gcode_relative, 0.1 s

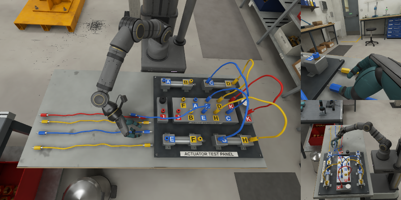R 599 -92 859, -3 79 -61, 100 4 0, 13, tips 13 22 104, 13 57 105, 5 37 62. Base. Camera 755 -71 1482, -45 4 -89, -2 100 5

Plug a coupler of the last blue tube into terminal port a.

G91 G1 X-0.4 Y5.5 Z-4.6 A0.0 B0.0 C0.0 S12.1
